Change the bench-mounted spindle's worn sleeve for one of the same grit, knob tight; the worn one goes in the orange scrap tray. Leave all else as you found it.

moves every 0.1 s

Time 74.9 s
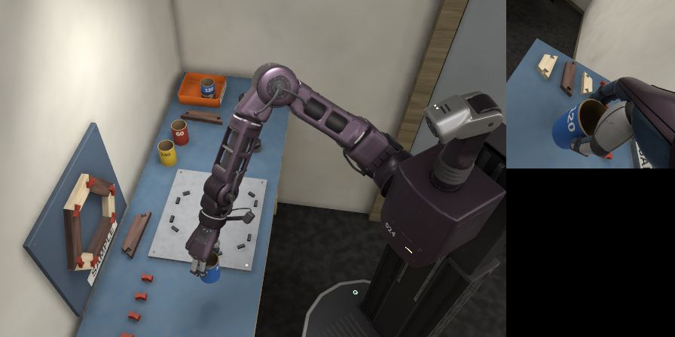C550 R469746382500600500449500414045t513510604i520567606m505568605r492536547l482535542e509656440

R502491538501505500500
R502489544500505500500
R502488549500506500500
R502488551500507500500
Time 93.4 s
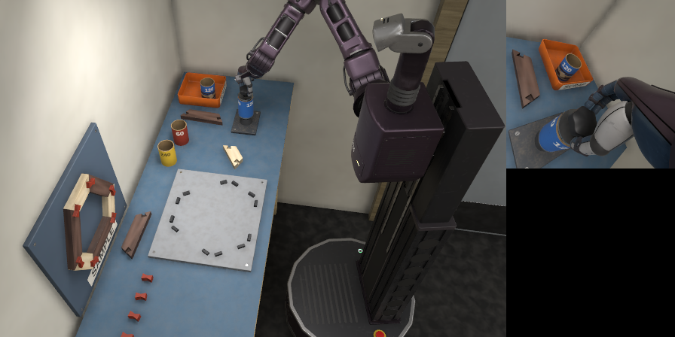C550 R490749546500600500448500586043t513511605i520567605m505567606r491535552l482534547e547659549

R500500498500445501500t500501500
R500500498500445500500r500500502l500500501e529495507
R500499499501445500500l501500501
R500498500501445501500
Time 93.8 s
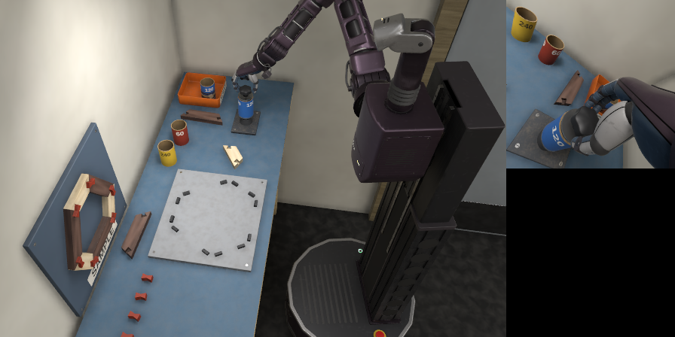C550 R490749545500600500402500519042t513512605i520567605m505567606r491534554l482533549e559657552

R499499500500445501500r500500501l500500501e484490488
R499499501500444500500
R500500501500445499500
R500500500500445499500
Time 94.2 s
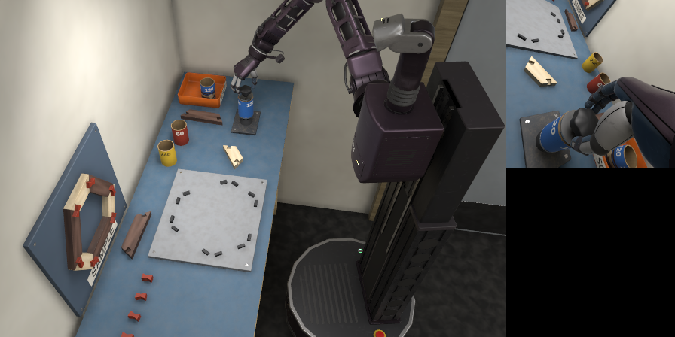C550 R490749546499600501414500448042t513512605i520567605m505567606r491534555l482533549e550656549

R500500499500446499500
R500499499500445500500
R500499499500445500500
R500500499500449499500
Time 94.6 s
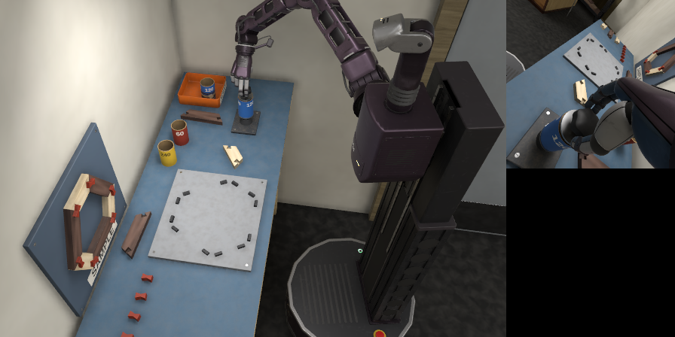C550 R490749546499600500491500400042t513512605i520567605m505567606r491534555l482533549e538666548

R500500498499469499500
hold
R501499499500499500500
R502499499
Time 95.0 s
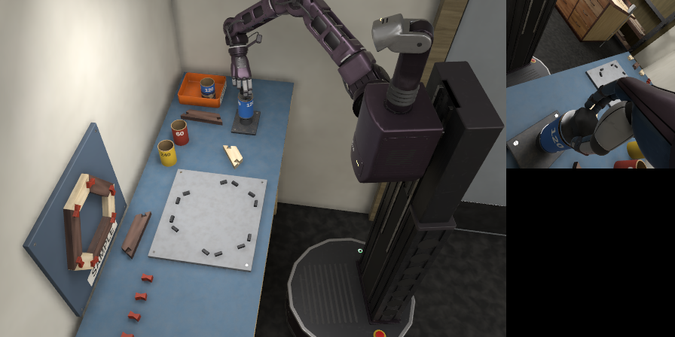C550 R490749546500600500519500402042t513512605i520567605m505567606r491534555l482533549e533669546

Rt500505500i500495500m500495500l501499501
hold
R500499499500502500500t500505500i500495500m500494500
R500499499500506500500t500499500i500495500m500499500
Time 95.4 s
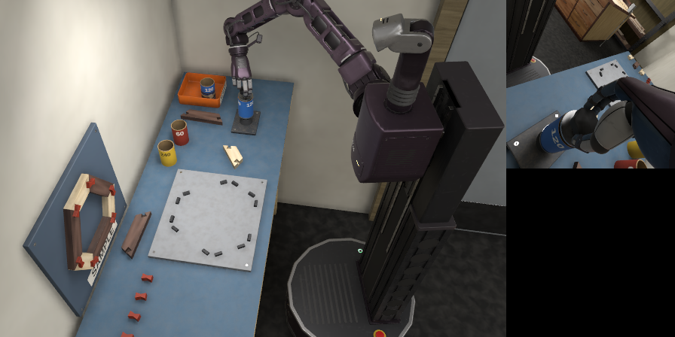C550 R490749546500600500518500402035t513515605i520563606m505563606r492534555l482532550e533669546

R501499499500512500500t500506499i500497499m500496498l500500499
R501500499501528500500t501518496i499492498m500491497r500500498l500500498
R500500499501546500500t503529492i498488497m500486496
R501499499500554501500t504529490i498486496m499485495r500500498l501500498
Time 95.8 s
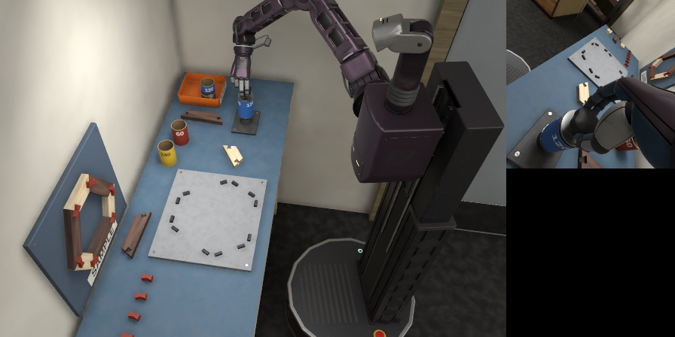C550 R490749546500600500477500403032t512517604i520561605m506562605r492534554l482533549e541665549

R501499499500555501500t504530490i498485496m499484495r500500498l501501498e530478502
R500499499500555500500r500500498
R500499499500556500500i498484496r500500498l500500498
R500499500500556500500r500500498l500500498
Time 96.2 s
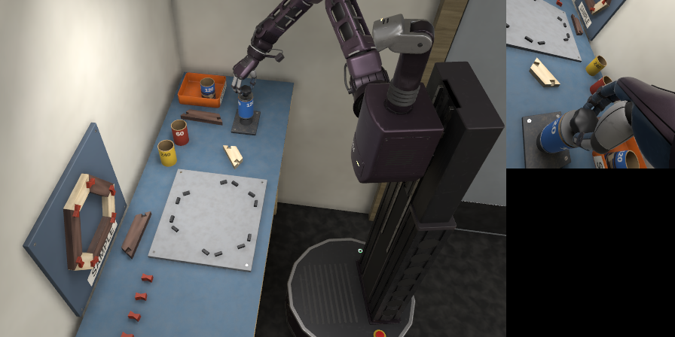C550 R490749545500600500412500452031t513517604i520561605m505562605r492534552l483533547e553656549

R500499500500555500500
R500500500501555500500r500500498l500500498
R501500500501555500500e503512510
R501500500501555499500r500501498l500501498
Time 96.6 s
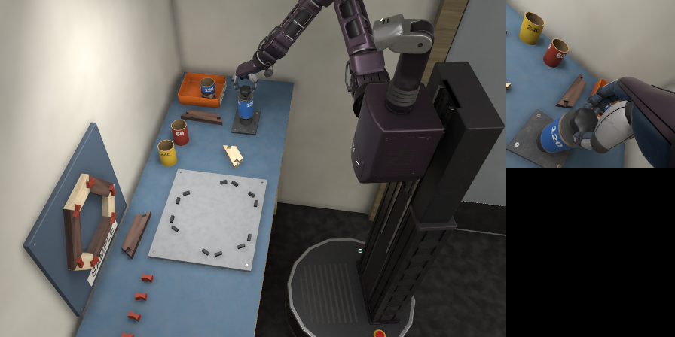C550 R490749545500600499403500523031t513518604i520561605m505562606r492534550l482533545e558658552

R501500500501556499500e473508496
R501500500500555500500e464503487
R501500500501555500500
R501500500501555500500t501529490r500501499l500501500
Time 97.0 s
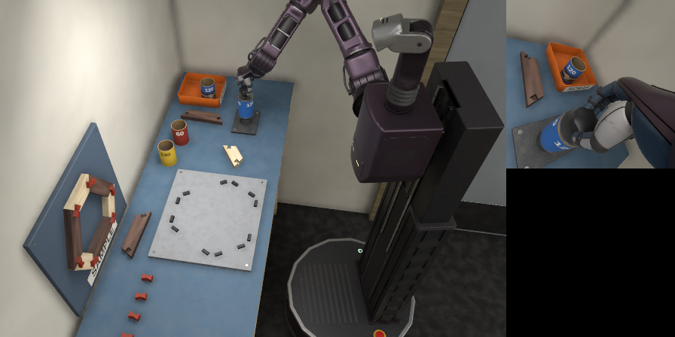C550 R490749546500600500461500592031t515517604i520561605m505561605r492535548l482534543e544659548

R501500500500555500500e463503477
R502500500500555500500e465501473
R502500499500552499500e470502474
R501500499500533500500
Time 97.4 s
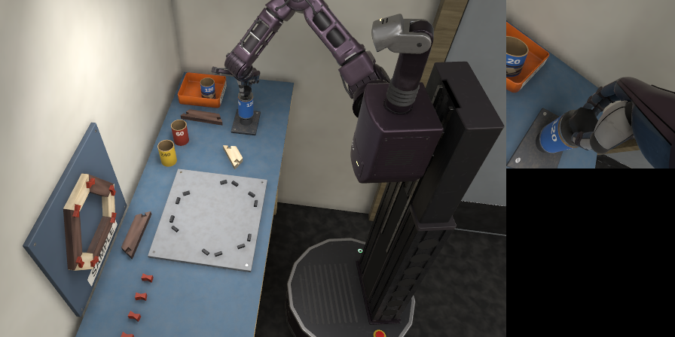C550 R490749546500600500540499592031t514517604i520561605m505561605r492536547l482535543e529660537

hold
R502499499
hold
R501499499500500500500
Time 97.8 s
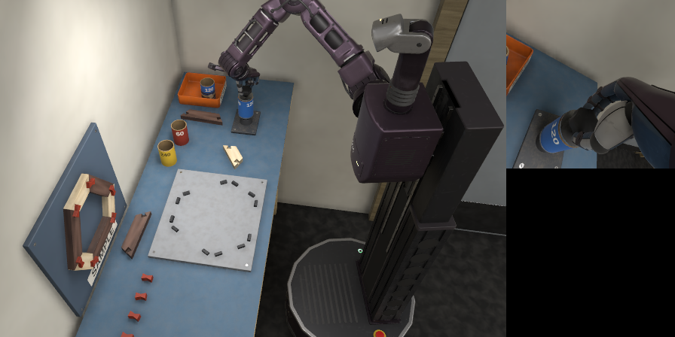C550 R490749546500600500549500587031t514517604i520561605m505561605r492536547l482535543e528661536

Rt500530490
hold
hold
R502499499500498500500t500526492i499487497m500487496
R502500499499496500500t500511498i499494499m500495499
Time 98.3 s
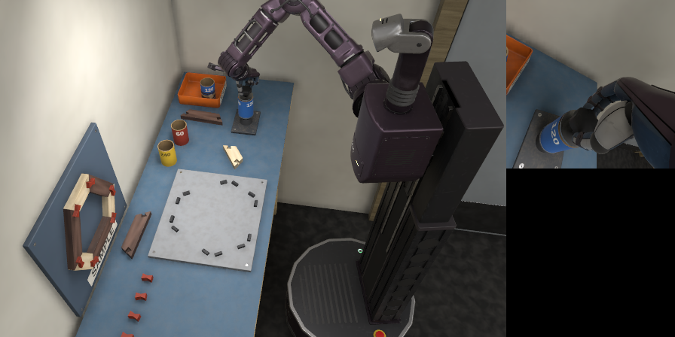C550 R490749546500600501550499587031t514517604i520561605m505561605r492536547l482535543e527661536

R502500499499494500500t500499500i500501500m500501500
R501500499500488501500t499497500i500503500m500503500
R501500499500470501500t499496500i500504500m500504500
R501499500500453500500t498495500i500505500m500506500r500500501l500499502
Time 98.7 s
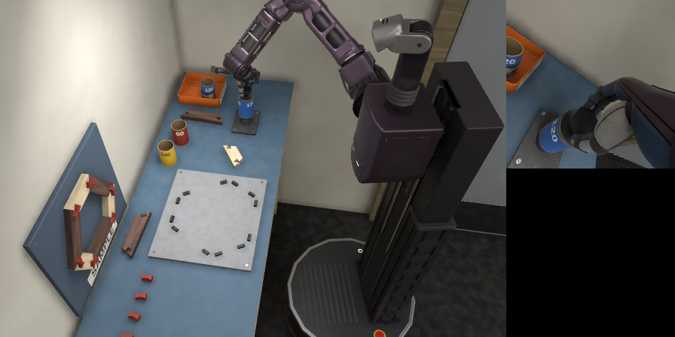C550 R490749546500600500536500593037t515514605i520564605m505563606r492536547l482535543e530659537

R501499500500446500500t498497500i500503500m500503500r500498505l501498503e534498526
R501499499500445500500t499499500i500501500r500499504l500498505e542507535
R500499499500444501500t499501500l500499504
R500500499500444501500r500500502l500500503e545505525
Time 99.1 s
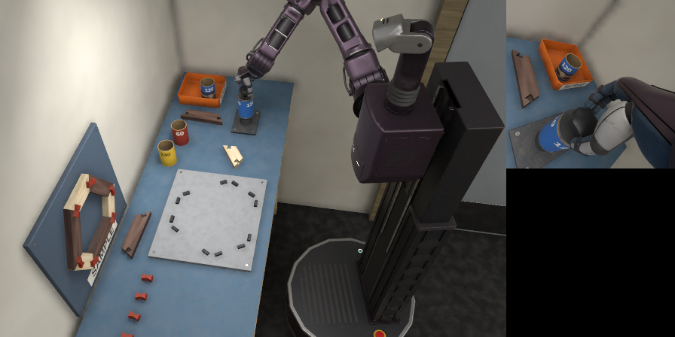C550 R490749546500600500449500586044t513511605i520567605m505567606r492535552l482533548e547660550

R500500498500445500500
R500499498500445500500r500500502e529494506
R500499499500444500500r500500502l500500501
R500499500500444501500
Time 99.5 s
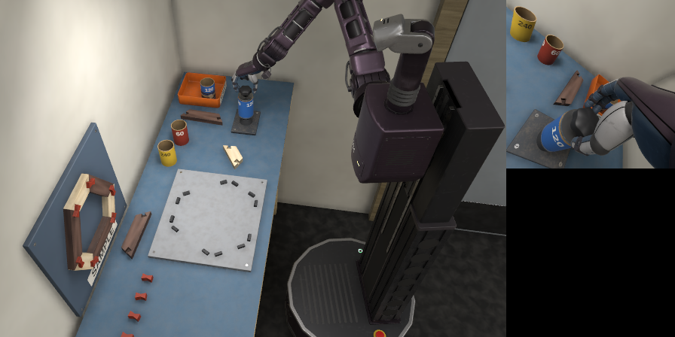C550 R490749545500600500405500530043t513512605i520567605m505567606r492534554l482533549e559658552

R499499500500445501500e483489487
R500499500500445500500r500499501
R501500500500444499500
R500500500500445499500
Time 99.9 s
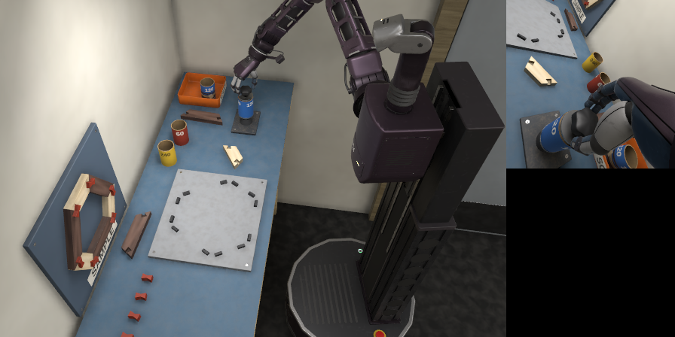C550 R490749545499600500420500440043t512512605i520567605m505567606r492534555l482533550e550656548

R500500500500445499500
R500500499500446500500
R500500499500445500500
R500499498500448499500
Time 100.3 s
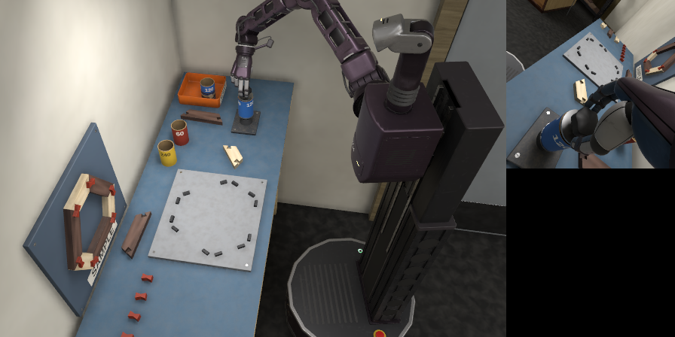C550 R490749546499600500491500400043t512512605i520567605m505567606r492533555l482533550e538666548

R500499498500468499500
hold
R502499499499499500500
R502499499
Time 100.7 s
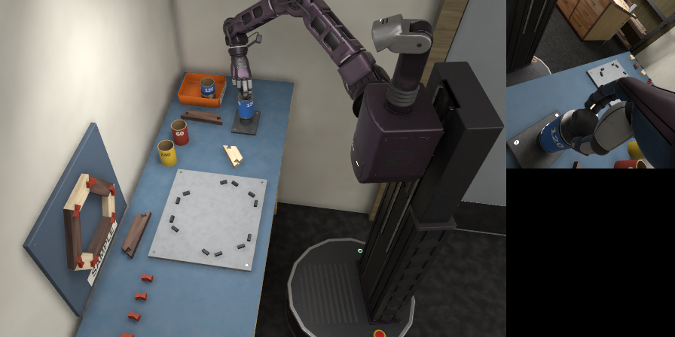C550 R490749546500600500519500402043t512512605i520567605m505567606r492533555l482533550e533669546

hold
Rt500505500i500495500m500494500
R500499498501501500500
R500499499501503500500t500505500i500494500m500494500
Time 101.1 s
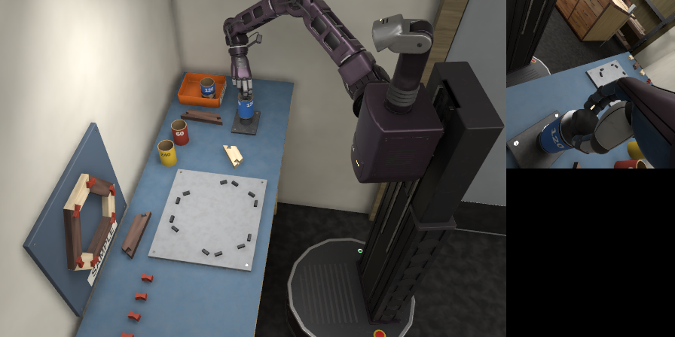C550 R490749546500600500519500402036t513514605i520563606m505563606r492533555l482533550e533669546

R500500499500506500500t500500499i500494500m500499500
R501500499500511500500t500505499i499497499m500496498
R501500499500528500500t501517496i499493498m500491496r500501498l501500499
R500499499500546501500t503526493i498489497m500487495r500500497l501500498
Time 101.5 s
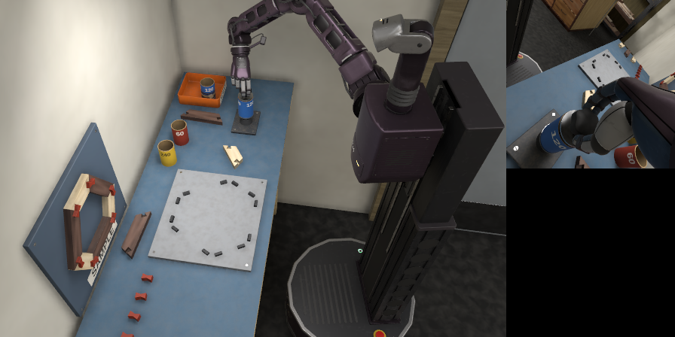C550 R490749546500600500496500400033t512515604i520561605m505562605r492534555l482533550e537667548

R500499499500553501500t503527492i498488497m500487496e530479506
R500499499500555500500t503528492i498486497m500486496r500500498l501500498
R500499499500555500500t504529491m500485495r500500498l500500498
R500499499500555500500r500500498
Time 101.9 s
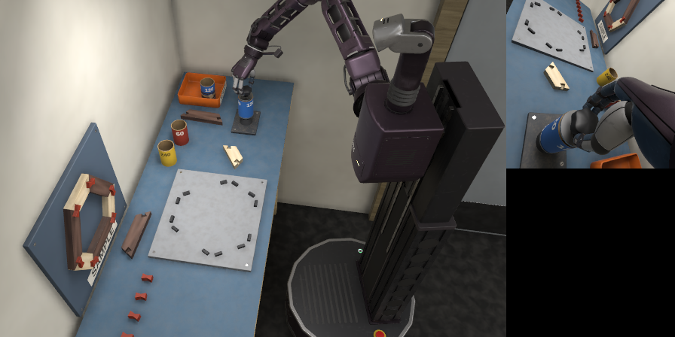C550 R490749545500600500425500434032t511516604i520560605m506561605r492534552l483533547e549658549

R500499500500556500500m499486495r500500498l500500498
R500499499501555500500
R500500499501555500500r500500498l500501498
R500500499500555500500e504514511
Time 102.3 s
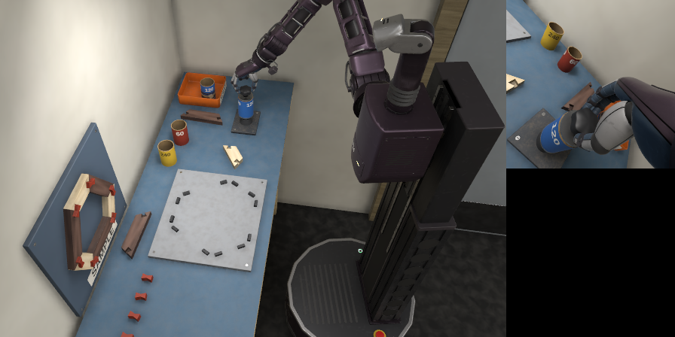C550 R490749545500600500401500513031t512517604i520561605m505561605r492534550l482533545e558657552

R500500499500555499500
R500500499501555499500t505528491i498485496r499501499l500501499e473508496
R500499499501555500500
R500499499501555500500e459500480
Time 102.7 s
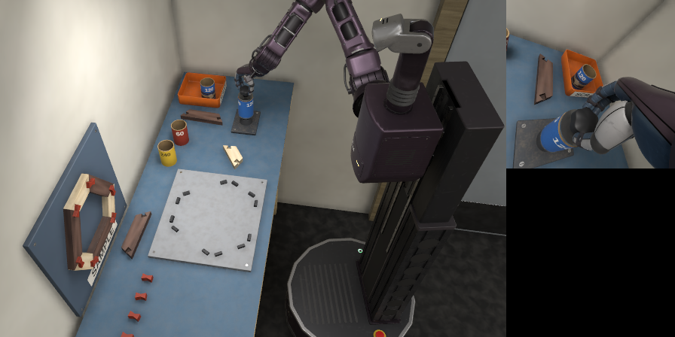C550 R490749546500600500434500575031t513517604i521561605m505561605r492534548l482535544e549661551

R501500499500555500500
R500500499500555500500t502529490r500501499l500500499
R501500499500556500500e463499471
R501500499500552500500
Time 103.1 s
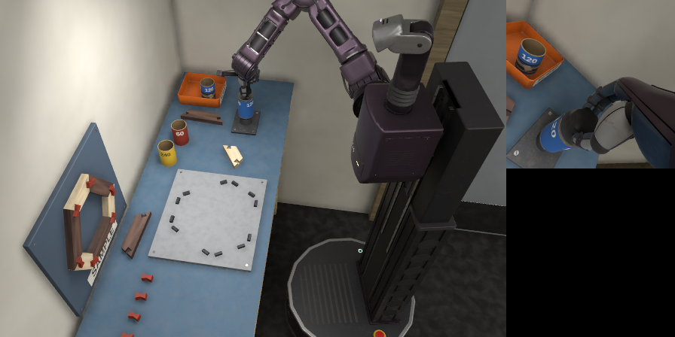C550 R490749546500600500522500598031t513517604i521561605m505561605r491535547l482535543e532660540

R500500498500532500500
R501499499500511500500
hold
hold
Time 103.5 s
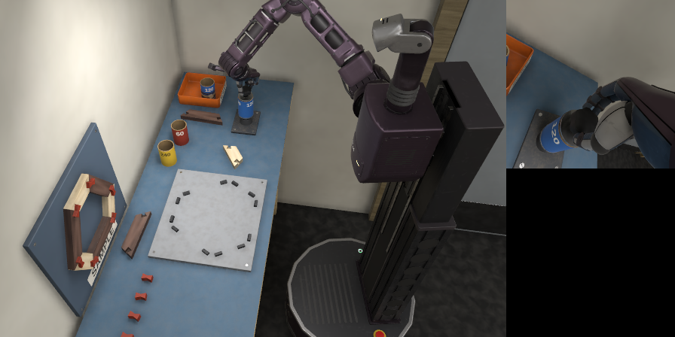C550 R490749546500600501549500587031t512517604i521561605m505561605r491535547l482535543e528662537

Rt503522494i498489497m500489497r500501500
R501500499499498500500t501508499i499496499m500496499
R501500499499494500500t500499500i500501500m500501500r500499500
R501499499500488500500t500497500i500503500m500503500r500499500
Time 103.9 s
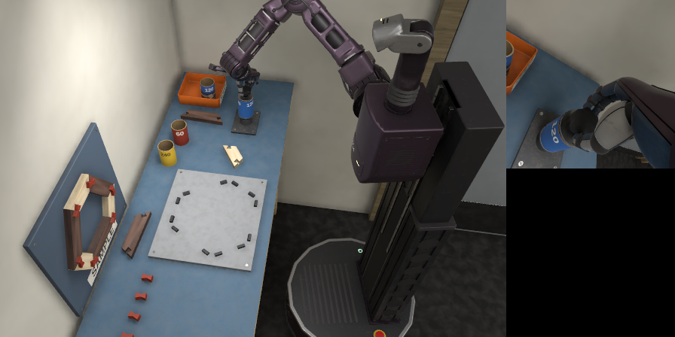C550 R490749546500600500543500590035t513515605i521563605m505563605r492535547l482535543e528661537

R501500499501472500500t499495500i500505500m500505500e511491504
R501500499500455500500t499495500i500505500m500506500r500500503l500499503
R501499499500446500500t499497500i500502500m500502500r500499503
R501499499500444501500t500500499i499500500r500499506l501499505
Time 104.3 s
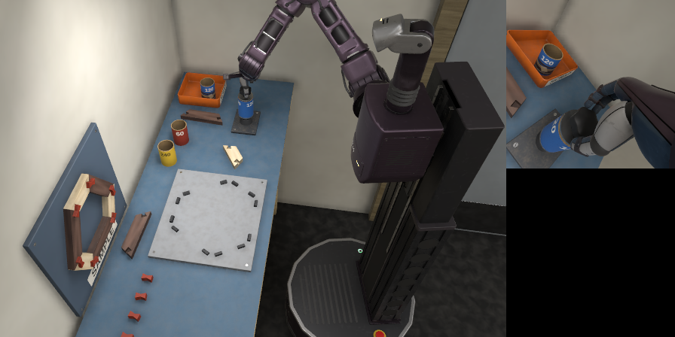C550 R490749546500600500478500597044t512510605i521567605m505568606r492534550l481534545e536658542

R501499499500444501500t500501500m501499500l501499502e541500525
R501499499500445500500t500501500l500500501
R500499499500445500500r500500502l500500501e538501517
R500500499500444500500
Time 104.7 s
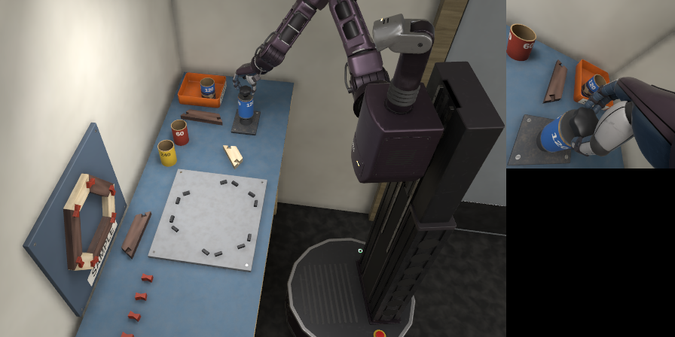C550 R490749546500600500413501549043t513512604i520567605m506567606r492534554l482533548e553658551

R500500499500444501500
R500499499500445501500r500500501l500500501
R500498500500445500500l500500501
R499499500500445500500l500500501e481502495
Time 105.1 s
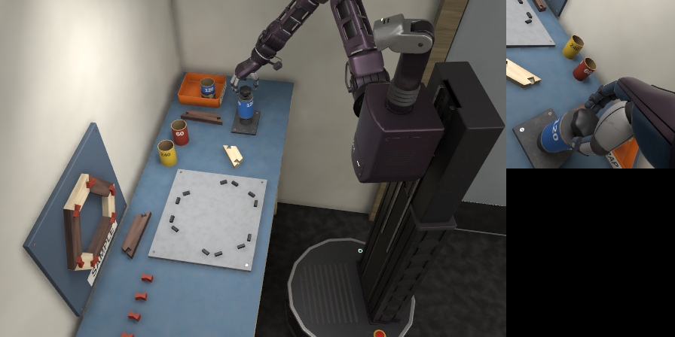C550 R490749545500600500405500467043t513512604i520567605m506567606r492534555l482533549e555655549

R499500500500445500500
R500500501500445500500
R500499500500445500500l501500501
R500500499500446500500
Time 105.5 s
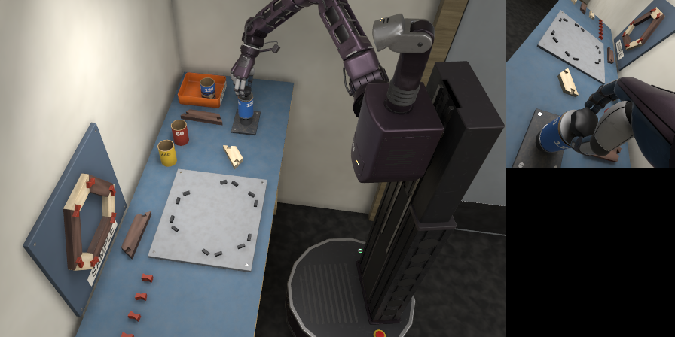C550 R490749546499600500461500408043t513512604i520567605m506567606r492534556l482533550e546662550

R500500499500445499500
R501500499500449499500
R501499498500468499500
hold
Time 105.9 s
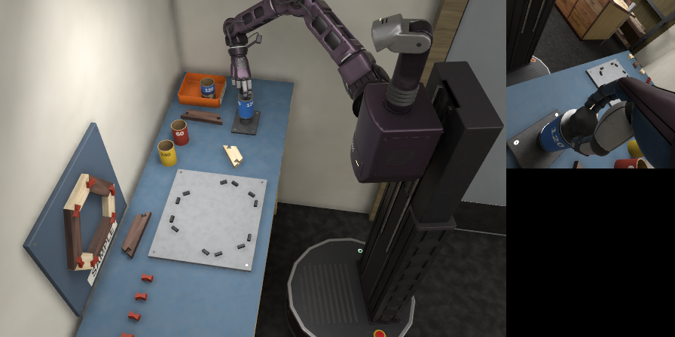C550 R489749546500600500519500402043t513512604i520567605m506567606r492534556l482533550e534670548

R501499498500499500500
hold
Rt500505500i500495500m500495500
R501499499500502500500
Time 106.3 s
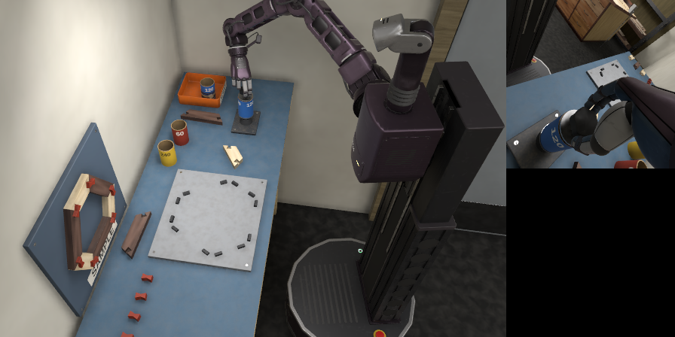C550 R490749546500600500519500402038t513514604i520564605m506564606r492534556l482533550e534670547

R501499499500503500500t500505500i500495500m500494500
R501499499500505500500t500499500i500495500m500497500
R501500499500511500500t501506499i500497499m500497498e505496501
R501500500500528500500t502518496i499492498m499492497r500500498l500500498
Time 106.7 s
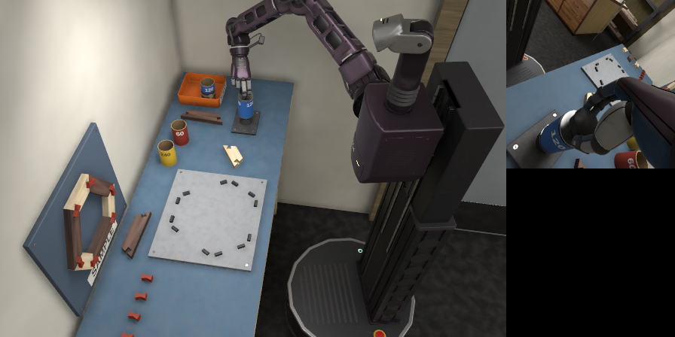C550 R490749545500600500505500400034t512515604i520561605m506562605r492534556l482533550e535669548

R501499500501546501500t503529492i499488497m499487496
R501499499500554501500t503529491i498486497m499486496r500500497l500500498
R501499499500556500500t503529491i498484496m500484495l500500498
R500499499500556500500r500500498
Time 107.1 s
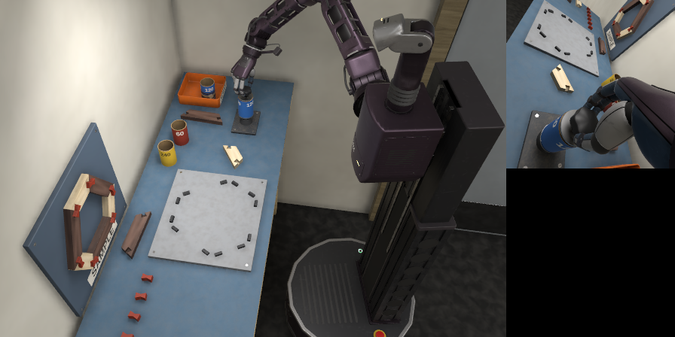C550 R490749546500600500431500427031t512517604i520561605m506561605r492534553l482533547e548661551

R500499499500556500500r500500498l501500498
R500499499500555500500r500500498
R500500499500555500500
R501500499501556500500t505530490r500500498l500500498
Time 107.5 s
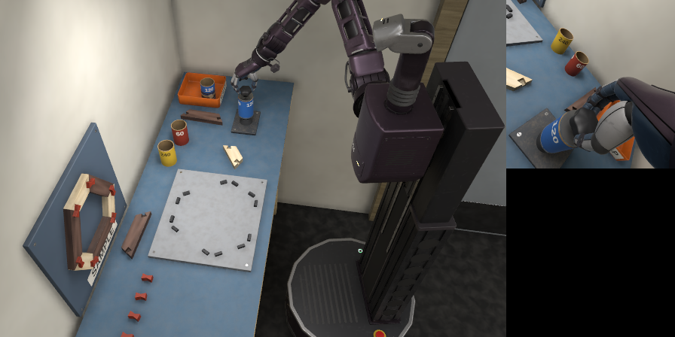C550 R490749546500600499400500491031t511517604i521560605m506561605r492533551l483533546e556656550

R501500499501556499500
R500500499500555499500e487510502
R500500499500555500500t505529490r500501498l500501499e474507495
R501500499501556500500
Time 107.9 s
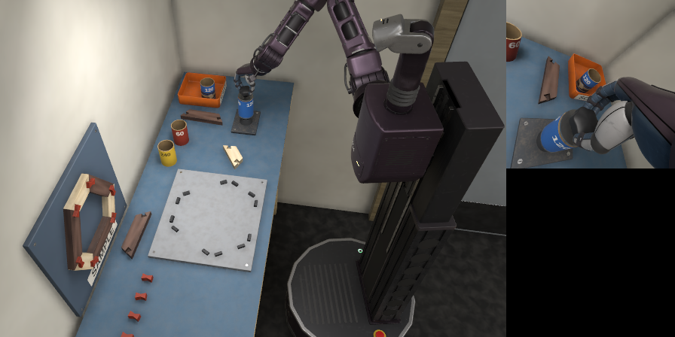C550 R490749546500600499434500576031t513517604i521561605m506561605r492534548l482534544e552659551

R501500499501555500500e459500479
R500500499500555500500
R500500499500556500500
R501500499500556500500r499501499l500501499
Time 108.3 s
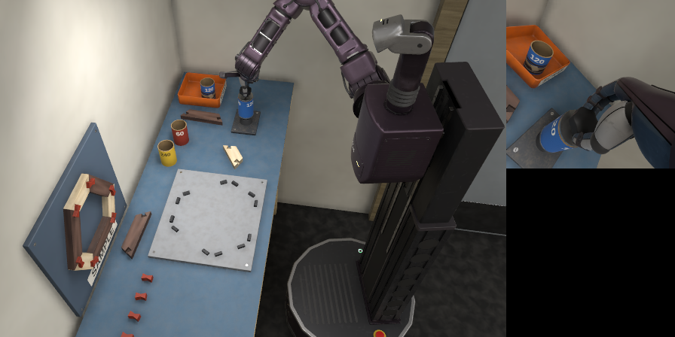C550 R490749546500600500512500599031t513517604i521561605m506561605r492534548l482534543e535660542

R501500499500551500500e472506480
R501500499500531500500
R501500499500511500500
R501500499
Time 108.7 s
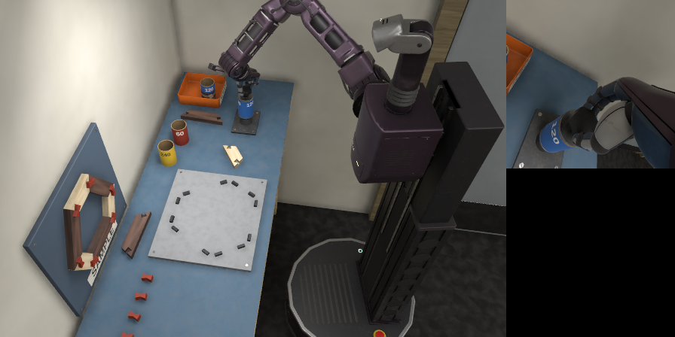C550 R490749546500600500549500587031t513517604i521561605m506561605r491535547l482535542e528661536

hold
Rt503523493i498488497m499489496r500501500
R501500499500498500500t501508499i499496499m500496499
R501500499500497500500t500499500i500501500m500501500r500499500
R501500499500495500500t500497500i500503500m500503500r500499500
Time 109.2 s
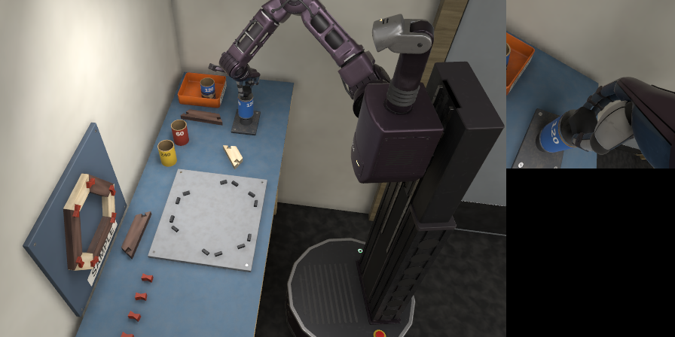C550 R490749546500600500547500588034t514515605i521562605m506562605r491535547l482535542e528661536

R500500499500489500500t500496500i500505500m500505500
R500499499500472500500t499495500i500506500m500506500r500499502l500499503
R501499500500454500500t499497500i500503500m500503500r500499505l500499502
R502499499500446500500t499500500i499500500l501498505e534499527
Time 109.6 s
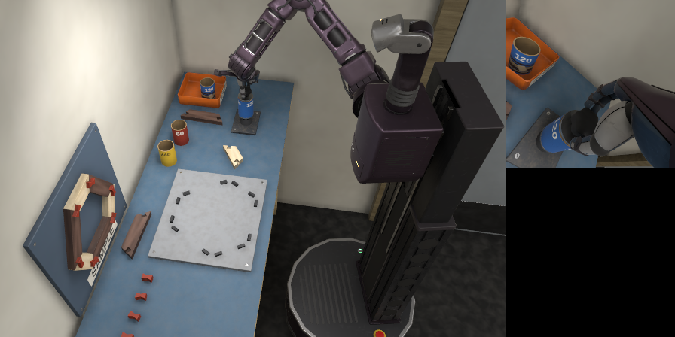C550 R489750546501600500508500600045t513510605i521568605m506568606r492534549l482534544e533659539

R502499499500445500500m500499500l500499502
R501500499500445501500r500501503
R500500499500444501500r500501503l500500501
R500499498500444500500e540501517
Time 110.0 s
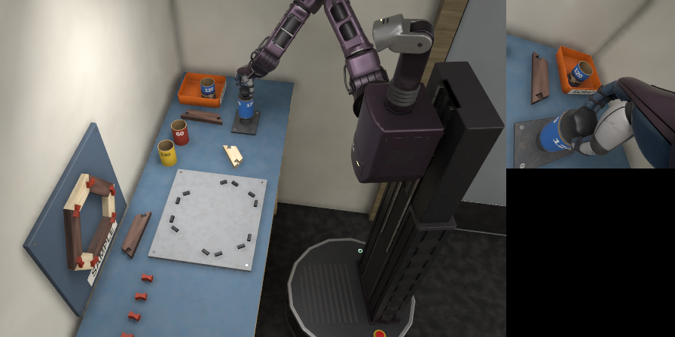C550 R490750546500600500432500573043t512512605i520567605m506567606r492534554l482533547e551661552

R500499498500445500500
R500499499500444501500r500499501l500500501e514487496
R499499500500444501500l500500501
R500499500500445500500l500500501
